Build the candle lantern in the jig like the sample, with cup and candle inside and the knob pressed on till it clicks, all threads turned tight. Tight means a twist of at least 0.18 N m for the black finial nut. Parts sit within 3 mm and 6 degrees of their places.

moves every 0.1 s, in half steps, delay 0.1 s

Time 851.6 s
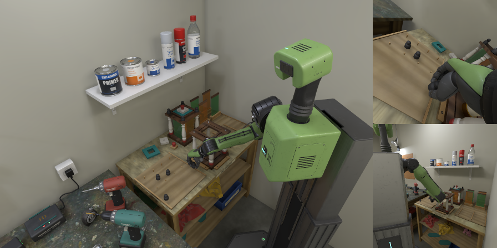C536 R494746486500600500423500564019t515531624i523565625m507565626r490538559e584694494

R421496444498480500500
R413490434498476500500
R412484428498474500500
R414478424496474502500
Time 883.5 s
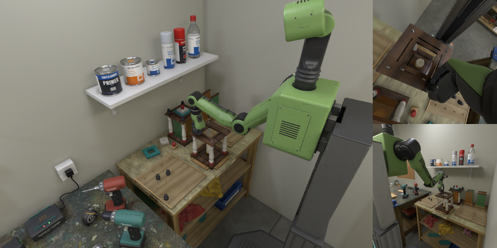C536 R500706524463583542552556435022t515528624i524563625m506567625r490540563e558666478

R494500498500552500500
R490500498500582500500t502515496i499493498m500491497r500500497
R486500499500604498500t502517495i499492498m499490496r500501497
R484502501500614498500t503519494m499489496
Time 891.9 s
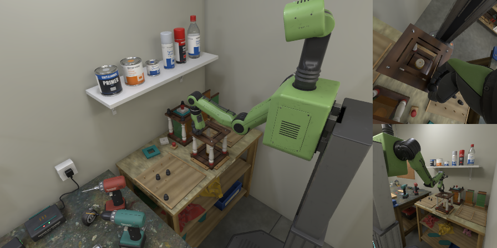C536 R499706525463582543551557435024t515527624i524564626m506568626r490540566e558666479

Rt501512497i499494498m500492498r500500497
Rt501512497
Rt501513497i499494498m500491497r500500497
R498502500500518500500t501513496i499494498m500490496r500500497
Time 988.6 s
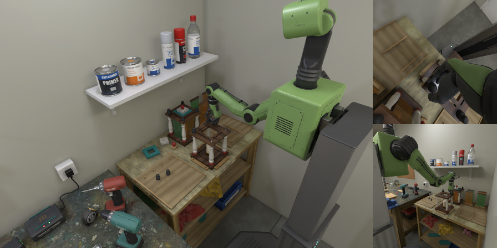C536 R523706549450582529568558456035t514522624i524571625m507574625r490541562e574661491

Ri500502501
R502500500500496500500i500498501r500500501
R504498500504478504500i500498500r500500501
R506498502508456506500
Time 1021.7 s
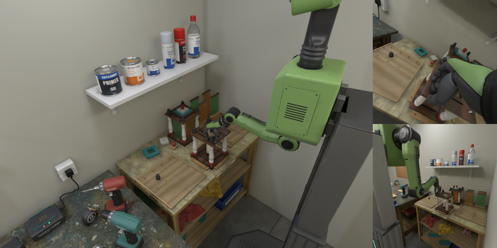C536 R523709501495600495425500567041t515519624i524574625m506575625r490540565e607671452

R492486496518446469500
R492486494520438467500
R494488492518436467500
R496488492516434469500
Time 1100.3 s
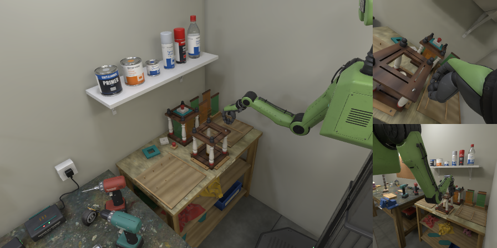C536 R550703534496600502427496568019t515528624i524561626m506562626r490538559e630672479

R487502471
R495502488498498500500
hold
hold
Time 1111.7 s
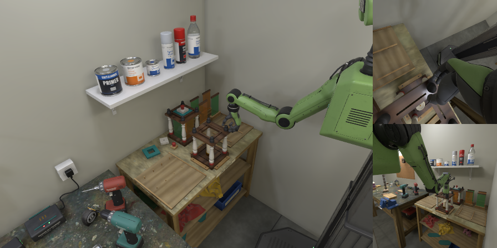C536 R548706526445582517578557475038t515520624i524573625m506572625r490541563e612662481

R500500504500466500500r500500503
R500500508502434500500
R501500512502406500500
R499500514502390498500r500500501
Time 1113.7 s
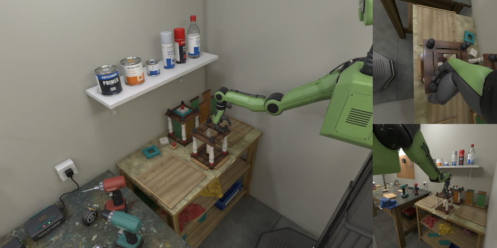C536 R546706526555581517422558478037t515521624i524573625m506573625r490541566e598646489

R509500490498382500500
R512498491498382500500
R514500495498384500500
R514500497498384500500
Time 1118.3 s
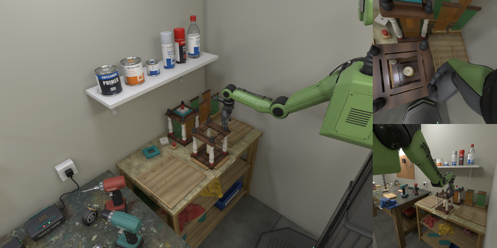C536 R546705528496583445507555583021t516527624i523561625m507566625r490541561e607653491

R517506487498618500500
R513506483498618500500
R511504481498618502500
R507504480498616502500
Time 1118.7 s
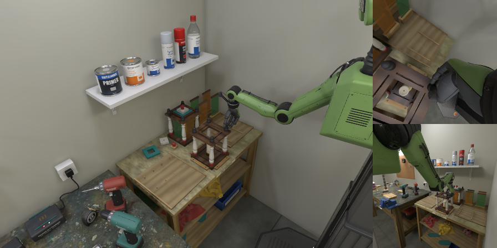C536 R548705528454583467566556549021t516527624i524561625m507566625r490541561e612659487

R503504480496614502500
R499504480496604500500
R495504482496588500500
R495504488498552500500
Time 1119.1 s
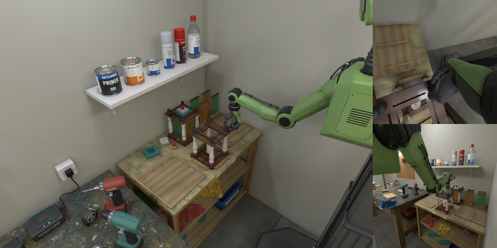C536 R549705526443582509581558487021t516527624i524561625m507565625r490541561e613662483

hold
R496504496500502500500
hold
Rt499504499m500497499
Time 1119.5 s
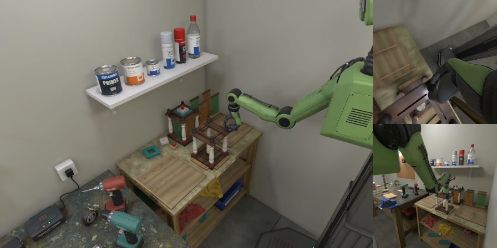C536 R549705526445582517578558475022t516527624i524561625m507565625r490541561e612662482

Rt500501500i500500499m500499500
Rt500499500i500501500m500501500
Rt500498500i500503500m500502500
Rt500497500i500504501m500504500
Rt500496500i500504500m500505500
R498500498500500500500t499495500i500509500m500506500r500500502
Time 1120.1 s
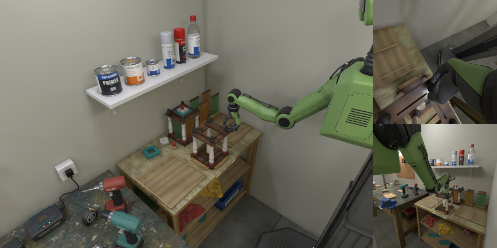C536 R548706526445582517578558475029t516523624i524565625m507569625r490541561e612662481

R500500498t499498500i500510500r500499503
Ri500508500r500499504
Ri500502500
R500500500500494500500i500499500
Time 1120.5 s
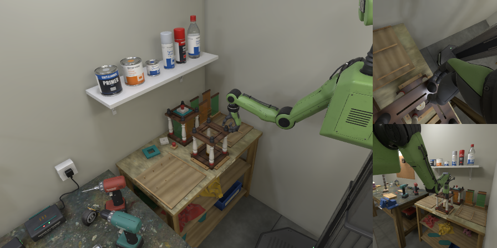C536 R548706526445582517578558475038t516521624i524575625m507573625r490540565e612662481

R500500504500466500500
R500500508502432500500
R501500512502406498500
R499500514502392498500
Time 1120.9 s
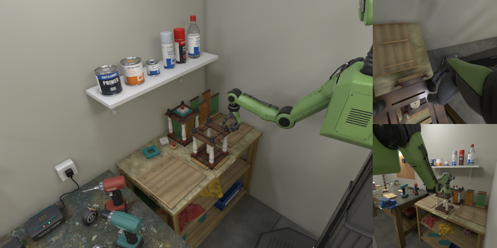C536 R548706526442582499582558502037t516521624i524573625m507573625r490540566e613662482

R495498512502384498500
R491498510502382498500
R490500508500382498500
R488500507500382498500
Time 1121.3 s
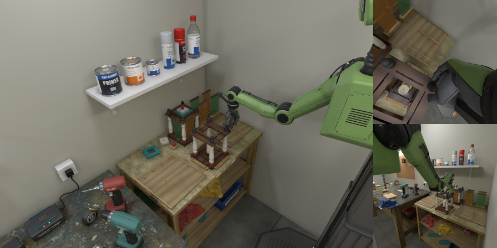C536 R548706527463583458554556563037t516521624i524573625m507573625r490540566e612660487

R488500503500382498500
R486500501500382498500
R486500499498382498500
R486498495498382498500
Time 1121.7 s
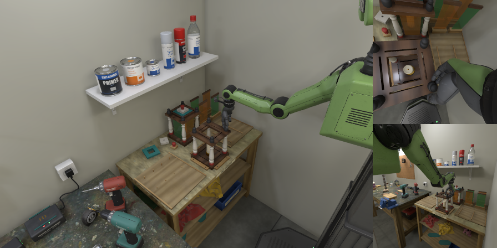C536 R547706527509583445489556582037t516521624i524573625m507573625r490540566e607653491

R488498493498382498500
R492500490500382500500
R493500488500382500500
R495500486498384500500
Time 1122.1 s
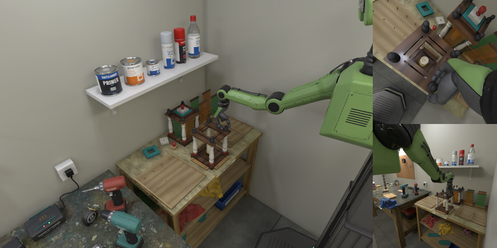C536 R546706527549582470432557545037t516521624i524573625m507573625r490540566e601647492

R497498486498382498500
R501500486498382498500
R503502486498382500500
R505500488498384500500
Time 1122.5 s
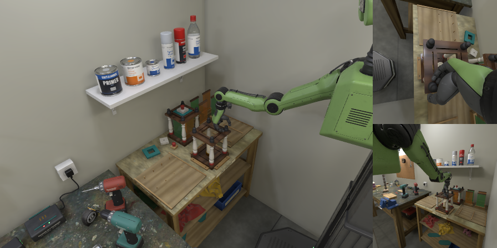C536 R546706526553581523424558470037t516521624i524573625m507573625r490540566e598647488

R509500490498382500500
R512500491498382500500
R514500493498382500500
R514500497498382500500
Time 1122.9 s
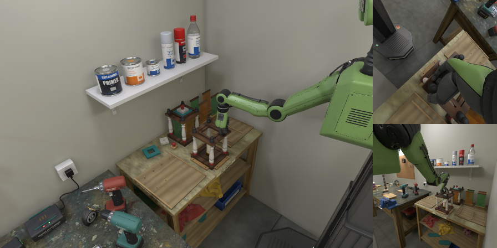C536 R547706525524582552465557426037t516521624i524573625m507573625r490540566e601652484

R514500501498382502500
R514500505500386502500
R512500507500396502500
R508500508500414500500
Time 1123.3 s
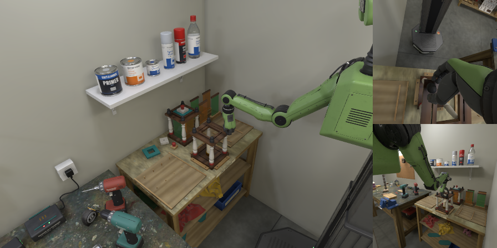C536 R547706525477582552531557424037t516521624i524573625m507573625r490540566e606659480

R504500506500448500500
hold
hold
R500500500500500500500
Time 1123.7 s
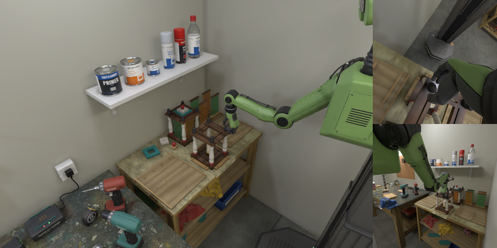C536 R548706525461582542554557438037t516521624i524573625m507573625r490540566e609661480

hold
Rt499503500i500497500m500496500
Ri500496500m500495500
Ri500496500m500495500
Rt500503500i500496500m500495500
Ri500496500m500495500
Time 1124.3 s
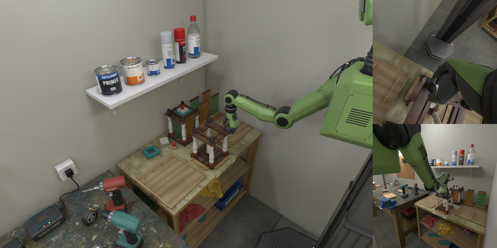C536 R548706525461582542553557438030t515524624i524570625m507569625r490540566e609661480

Rt500503500i500496500m500495500
Rt500500501i500496500m500499500
Rt500498500i500496500
Ri500496500
Rt500502500i500501500m500499500
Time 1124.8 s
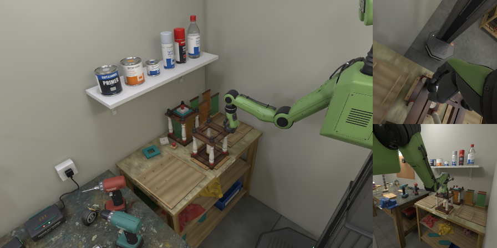C536 R548706525462582542553557438026t515524624i524564625m507566626r490540566e609661480

Rt501510498i499498499m499495498r500500499
Rr500501498
R500500500500506500500i499497499r500500497
R496500498500534500500t501508498i500496499m500495498r500500497
R492500496500568500500t501510498m500494498r500500497
R490500497500594498500t501511498i500496499r500500497
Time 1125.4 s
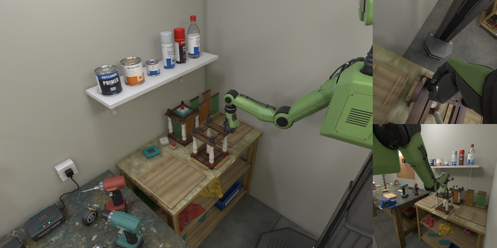C536 R548706525466582546547557433023t514526624i523563625m506565625r490540563e608660480

R488500499500610498500t502512497i499496499m500493498
R486502501502616498500t502513497i499495499m500492497r500501498
R486502503502618500500t503514497m500490497
R488502507502618500500t503516496i499495499r500501498
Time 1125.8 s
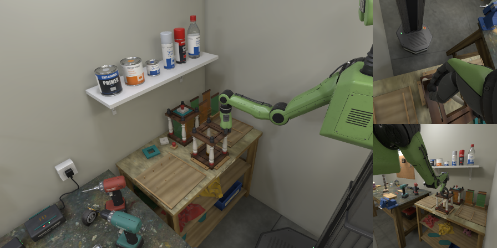C536 R547706525507582556489557418022t514527624i524562625m506565625r490540560e603655482

R490502508502618500500t503517495i499495498m500490496r500501498
R495502510502618500500t503518495i499494498m500489496
R497502512502618500500t504519494
R501502514502618500500
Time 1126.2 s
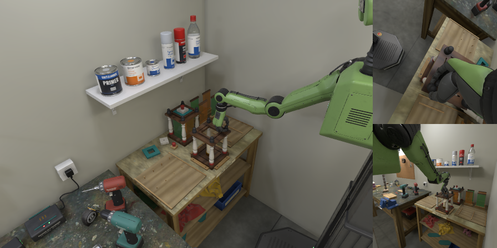C536 R545706525551582527427558463021t513527624i524561624m506565626r490542557e598647488

R505502514502618500500t505520494i499494498m499488495r500501499
R507502514502618500500
R511504511500618500500
R512504509500618500500t505518495m500487495
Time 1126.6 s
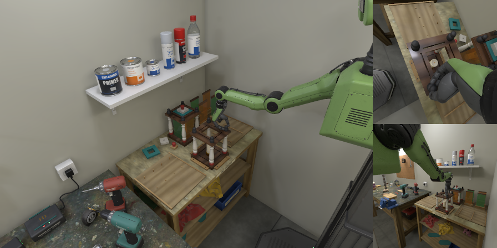C536 R545705527554582481424557531020t513528624i524561624m506565626r490543557e599645492

R516504507500618500500t505512497i499497499m500490496
R518504505500618500500t504505499i499500500m501493497r500499501
R518504501500618500500r500499503
R518504497500618500500
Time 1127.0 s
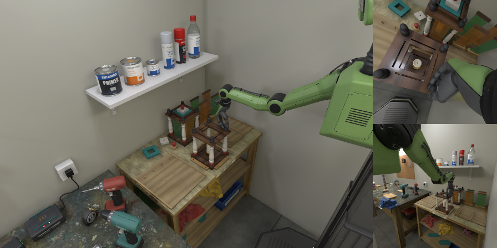C536 R546705528520583448473556578021t514528624i523562625m506566626r490543557e605651492

R518504493500618502500i500499500r500499503
R518504491500618502500t502505499r500499502
R515504487498616502500r500499502
R511504485498618500500t501505499m499493498
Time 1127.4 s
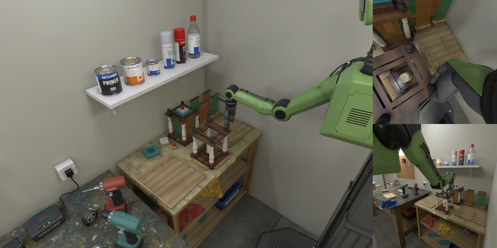C536 R547705528472583452540556573021t516528624i524562625m507566625r490541560e612658488

R507504484498618502500
R505504482498618502500
R501504482496614502500
R497504482496604500500
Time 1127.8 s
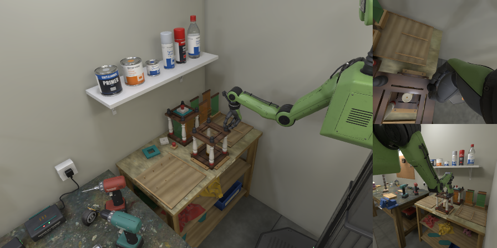C536 R548705527444582489580557517021t516527624i524562625m506565625r490541561e613662484

R495504484496586500500
R496504490498552500500
R496504496500520500500t499506499
hold
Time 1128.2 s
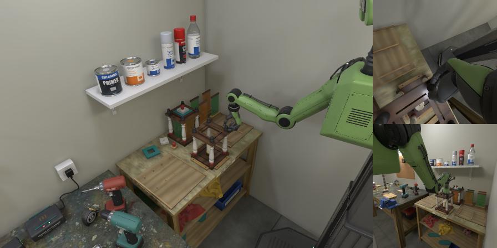C536 R549706526445582516578558476021t516527624i524562625m506565625r490541561e612662482

hold
Rt500505499m500496499
Rt500502500m500499500
Rt500499500i500501500m500501500
Rt500498500i500503500m500502500
Rt500496500i500504500m500504500
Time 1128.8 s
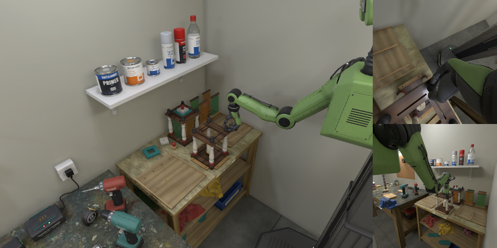C536 R549706526445582517578558474022t515526624i524562625m506565625r490541561e612662482

Rt500496500i500505500m500505500
Rt500495500i500508500m500506500r500500502
Rt500497500i500508501r500499503
R500498498500500500500t500499500i500505501r500499504
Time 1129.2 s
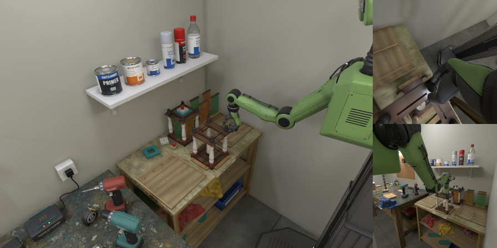C536 R548706526445582517578558475032t515522624i524568625m506570625r490541562e612662481

hold
R500500500500494500500
R500502504500466500500
R500502508502434500500
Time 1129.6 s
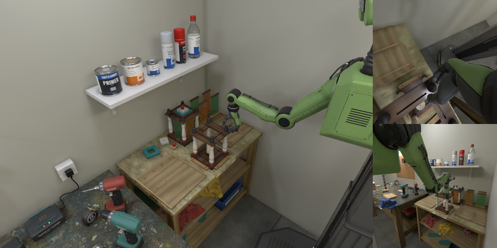C536 R548706526445582516578558476037t515521624i524573626m506573625r490540566e612662481

R501500512502406500500
R499500514502390498500
R495500512502384498500
R493498510500382498500
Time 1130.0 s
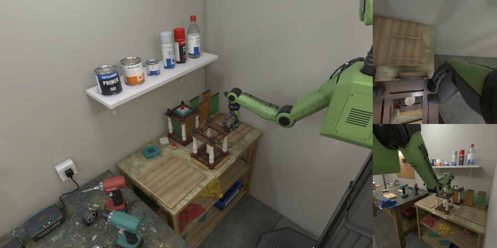C536 R548706527448582477575557535037t515521624i524573626m506573625r490540566e613661486

R490498508500382498500
R488498507500382498500
R488500503500382498500
R486500501500382498500
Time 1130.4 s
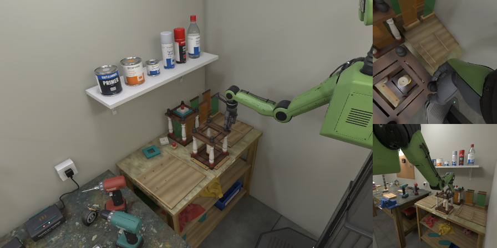C536 R547706527485583446524556579037t515521624i524573626m506573625r490540566e609655490

R486500499498382498500
R488500495498382498500
R488500493498382500500
R490500491500382500500
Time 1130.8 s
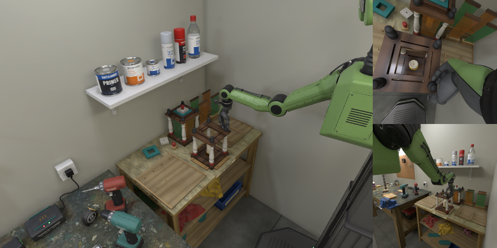C536 R546706527532582453457557570037t515521624i524573626m506573625r490540566e602648492

R493500488498384500500
R495500486498384498500
R497498486498382500500
R501500486498382500500
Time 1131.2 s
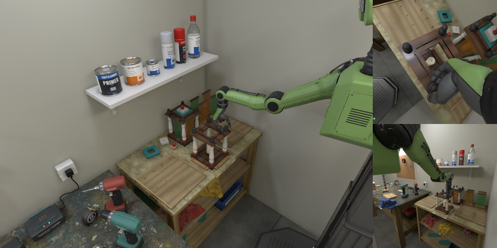C536 R546706526556581486421558522037t515521624i524573626m506573625r490540566e599645491

R503500486498382500500
R505500488498382500500
R509500490498382500500
R512500491498382500500
